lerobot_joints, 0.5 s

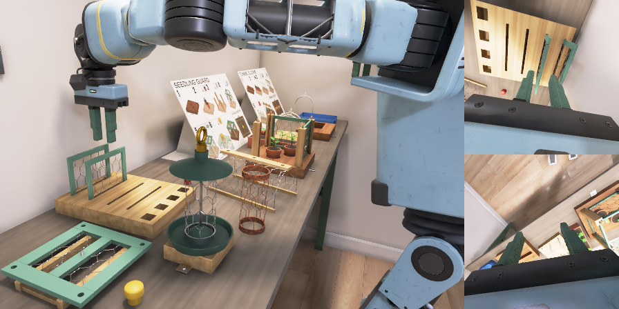R joints 130 66 -108 130 105 -90 61, 330 -290 1122, 0 -1 -100, -1 100 -1, 66. L joints 107 55 -110 57 102 -80 -65, 532 538 1009, 0 0 -100, 90 43 0, 28. Torso joints 507. Base. Camera -199 844 1225, 67 -67 -32, -69 -72 4
{"right_j1.pos": 130.1, "right_j2.pos": 66.3, "right_j3.pos": -107.7, "right_j4.pos": 129.7, "right_j5.pos": 104.9, "right_j6.pos": -90.4, "right_j7.pos": 60.9, "right_grip.pos": 60, "left_j1.pos": 107.2, "left_j2.pos": 54.9, "left_j3.pos": -110.4, "left_j4.pos": 56.7, "left_j5.pos": 101.5, "left_j6.pos": -79.9, "left_j7.pos": -64.8, "left_grip.pos": 25, "t1.pos": 506.6, "forward.pos": 0.0, "left.pos": 0.0, "turn_left.pos": 0.0}

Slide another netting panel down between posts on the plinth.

{"right_j1.pos": 130.1, "right_j2.pos": 66.4, "right_j3.pos": -107.7, "right_j4.pos": 129.8, "right_j5.pos": 104.9, "right_j6.pos": -90.4, "right_j7.pos": 60.9, "right_grip.pos": 60, "left_j1.pos": 103.6, "left_j2.pos": 54.1, "left_j3.pos": -109.8, "left_j4.pos": 55.4, "left_j5.pos": 101.4, "left_j6.pos": -77.0, "left_j7.pos": -64.6, "left_grip.pos": 25, "t1.pos": 506.6, "forward.pos": 0.0, "left.pos": -0.1, "turn_left.pos": 0.0}
